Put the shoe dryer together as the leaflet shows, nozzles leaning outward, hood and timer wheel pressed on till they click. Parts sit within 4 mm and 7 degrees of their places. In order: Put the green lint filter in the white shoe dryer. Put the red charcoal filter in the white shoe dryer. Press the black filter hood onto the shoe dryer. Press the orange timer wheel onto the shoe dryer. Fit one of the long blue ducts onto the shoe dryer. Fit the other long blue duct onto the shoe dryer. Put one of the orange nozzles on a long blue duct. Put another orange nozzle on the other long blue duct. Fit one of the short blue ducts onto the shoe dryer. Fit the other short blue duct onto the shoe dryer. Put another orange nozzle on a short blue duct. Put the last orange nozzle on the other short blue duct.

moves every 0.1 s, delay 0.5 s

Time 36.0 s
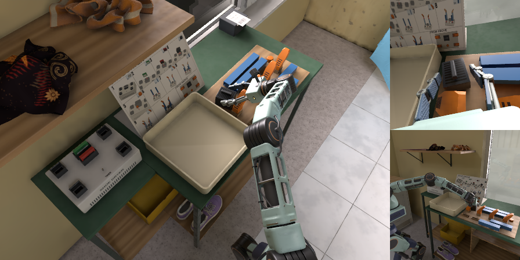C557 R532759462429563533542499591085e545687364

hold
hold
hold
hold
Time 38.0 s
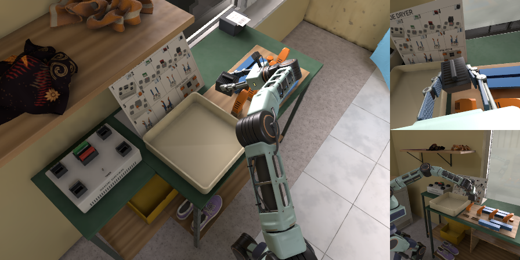C557 R529731458433562541552499586066e534666355

R490509466499518499500
R491508470499516500500
R493506477499512500500
R496504485499508500500
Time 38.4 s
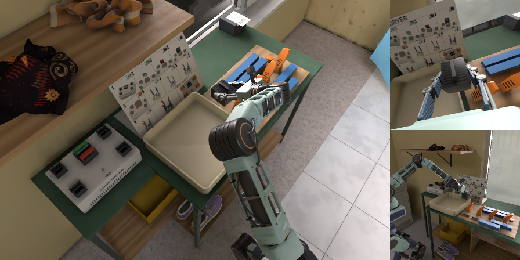C557 R524731444447561559574499568066e515651337

R498502493500504500500
hold
hold
hold
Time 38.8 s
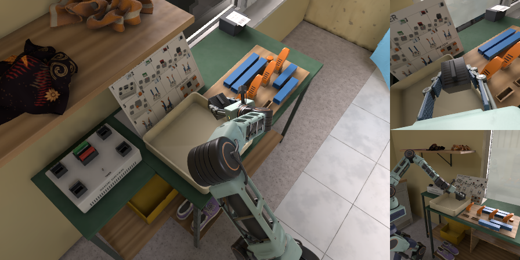C557 R520734429464562570589499546066e504643319

B501501500
B502504500
B505509500
B508514500
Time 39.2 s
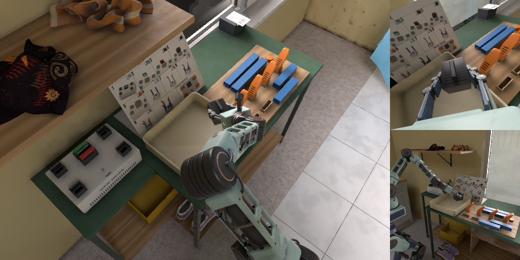C557 R518735425470562573592499539066e501641314

B510519500
B513524500
R500500499500501500500 B515527501
B517530501
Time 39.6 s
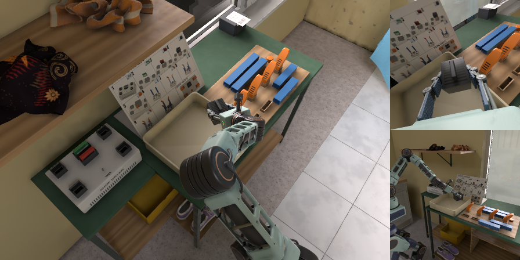C557 R517735425470562573592499539066e500641314

R499500500 B517532500
B518534500
B519536500
B520536500
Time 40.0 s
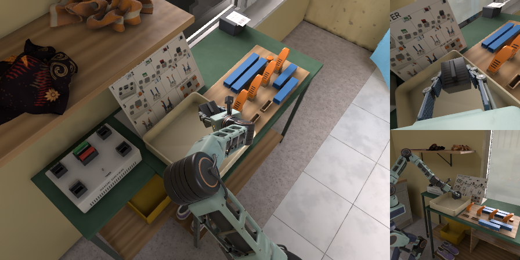C557 R508735422470562573592499539066e492641310

B521538500
B520537501
B519535501
B518533500
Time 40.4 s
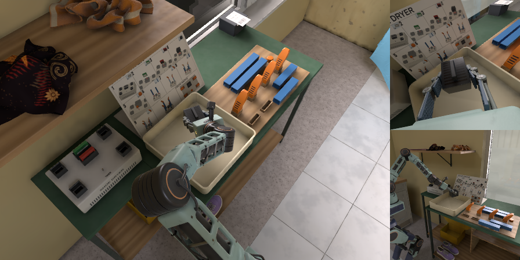C557 R492735416470562573592499539066e477641305

B517530500
B515528500
B513525500
B511521500
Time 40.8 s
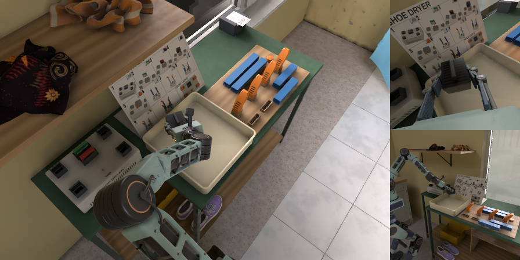C557 R474735409470562573592499539066e460641298

B509516500
B506511500
B504506500
hold
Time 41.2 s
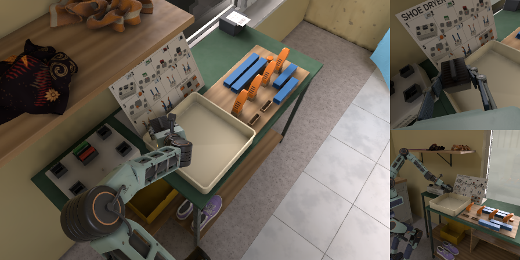C557 R461735404470562573592499539066e445641293

hold
hold
hold
hold
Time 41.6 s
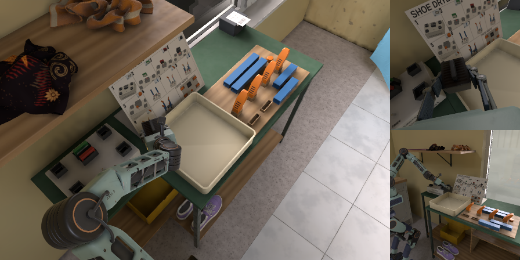C557 R454735401470562573592499539066e437641289

R492495500500503500500
R482489501500506500500
R470483501500510500500
R464481502500512500500
R466484501500512499500
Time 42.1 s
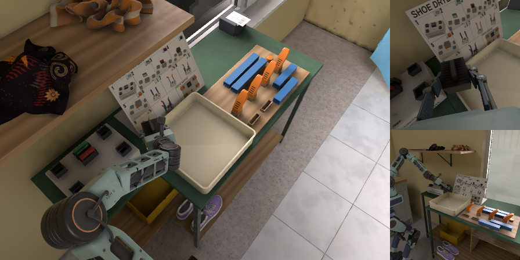C557 R454735401470562573592499539066e437641290

R472489501500510499500
R476492501500508500500
R477493500500508501500
R477494499500508500500
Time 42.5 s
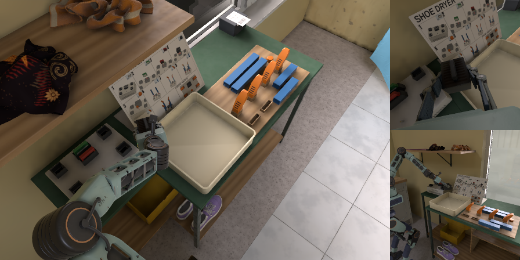C557 R447731402476562575595500531066e435639282

R477496499500508500500
R476496499501509500500
R476497499501509500500
R469498496500512500500
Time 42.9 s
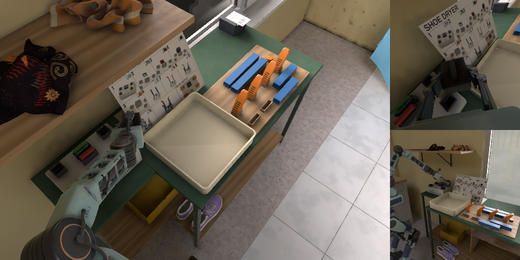C557 R433726402489562578599499515066e436635274

R464499493500516500500
R464499489500518500500
R465498486500518500500
R469497484500518500500
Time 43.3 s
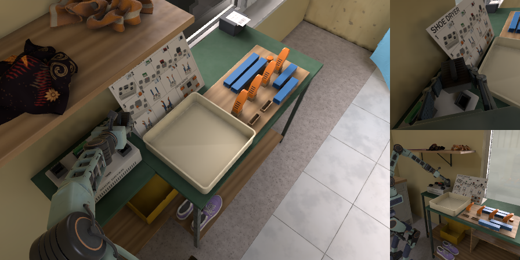C557 R423724402499562579600499502066e441631276

R473497483500517500500
R474497480500518500500
R476497478500518500500
R478498478500516500500e482529512
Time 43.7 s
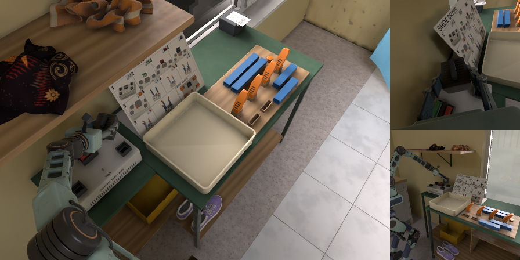C557 R409723399516562577598499480066e436636279

R483500481501514499500e487528516
R490507488500510500500e492522514
R496512494500505500500e494514508
R499509498e497506504
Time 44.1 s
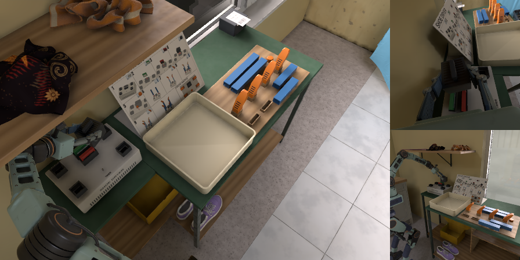C557 R396722391536562569589500454066e426647281

hold
R500500500500500500500
hold
hold
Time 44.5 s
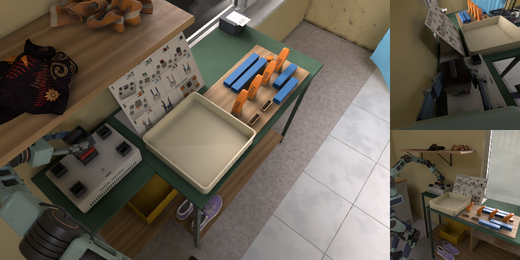C557 R388723383550562560577499437066e420659286

hold
hold
R501505499
R501509499500501500500
R500512499
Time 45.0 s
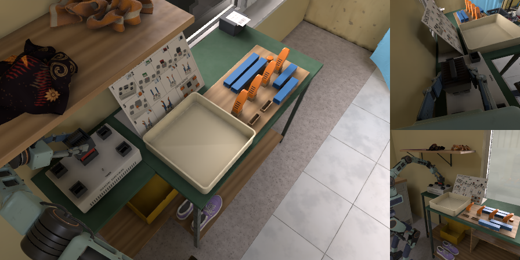C557 R388725382551562560576499436066e419660287

R500513500
R500513500
R500513500
R500513500
R500512500
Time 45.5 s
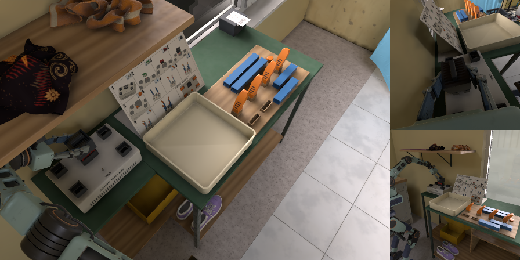C557 R388728382551562559576499435066e419661287

R500512500
R500512500
R500513500
R500513500
